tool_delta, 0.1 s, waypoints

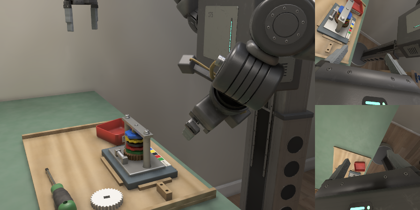R -257 70 1119, 0 100 0, 49 0 87, 110. L 105 208 592, -8 56 82, 76 -50 42, 110. Camera 1239, 0 30 95, 100 0 0

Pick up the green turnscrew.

R500500500 L535482542491500540500
